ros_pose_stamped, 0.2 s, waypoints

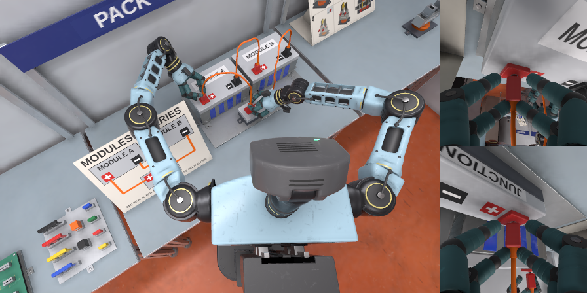R 504 6 101, 22 63 -74, -95 32 0, 28, tips 19 -22 131, 19 22 131, -19 10 128, -19 -10 128. L 534 224 171, -36 -56 -75, 83 -55 1, 29, tips 19 23 131, 19 -23 131, -19 -11 128, -19 10 127. Base. Camera -47 106 1012, 38 4 -92, -2 -100 -6
right_pose: {position: {x: 0.5044, y: 0.0057, z: 0.1006}, orientation: {x: -0.545, y: 0.758, z: 0.207, w: 0.291}}
right_gripper: {position: 0.0281}
right_thumb: {thumb_x: 0.0186, thumb_y: -0.0224, thumb_z: 0.1311}
right_index: {index_x: 0.0186, index_y: 0.0219, index_z: 0.1312}
right_middle: {middle_x: -0.0186, middle_y: 0.0103, middle_z: 0.1280}
right_ring: {ring_x: -0.0186, ring_y: -0.0104, ring_z: 0.1280}
left_pose: {position: {x: 0.5341, y: 0.2236, z: 0.1711}, orientation: {x: 0.825, y: 0.441, z: -0.310, w: 0.171}}
left_gripper: {position: 0.0289}
left_thumb: {thumb_x: 0.0186, thumb_y: 0.0225, thumb_z: 0.1312}
left_index: {index_x: 0.0186, index_y: -0.0225, index_z: 0.1312}
left_middle: {middle_x: -0.0186, middle_y: -0.0107, middle_z: 0.1279}
left_ring: {ring_x: -0.0186, ring_y: 0.0102, ring_z: 0.1274}
base: {forward: 0.0000, left: 0.0000, turn_left: 0.000}

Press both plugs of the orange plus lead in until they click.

right_pose: {position: {x: 0.5041, y: 0.0059, z: 0.0862}, orientation: {x: -0.547, y: 0.761, z: 0.206, w: 0.282}}
right_gripper: {position: 0.0280}
right_index: {index_x: 0.0186, index_y: 0.0227, index_z: 0.1313}
right_middle: {middle_x: -0.0186, middle_y: -0.0063, middle_z: 0.1188}
right_ring: {ring_x: -0.0186, ring_y: 0.0076, ring_z: 0.1190}
left_pose: {position: {x: 0.5354, y: 0.2241, z: 0.1567}, orientation: {x: 0.825, y: 0.443, z: -0.308, w: 0.166}}
left_gripper: {position: 0.0291}
left_index: {index_x: 0.0186, index_y: -0.0224, index_z: 0.1313}
left_middle: {middle_x: -0.0186, middle_y: 0.0072, middle_z: 0.1187}
left_ring: {ring_x: -0.0186, ring_y: -0.0074, ring_z: 0.1184}
base: {forward: 0.0000, left: 0.0001, turn_left: 0.000}
